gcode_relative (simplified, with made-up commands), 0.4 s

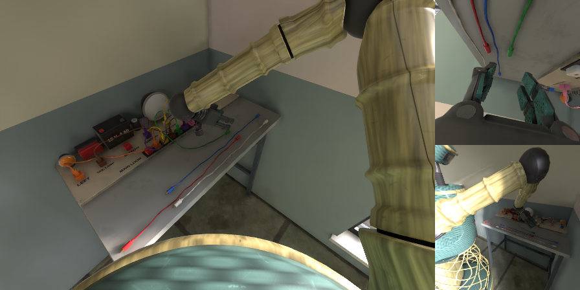R 716 -3 87, 53 -56 -64, 74 67 3, 54. Base. Camera 129 2 566, 68 2 -73, 3 -100 0

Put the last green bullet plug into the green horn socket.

G91 G1 X8.6 Y-13.1 Z-23.1 A-4.1 B-1.7 C4.2 S54.3
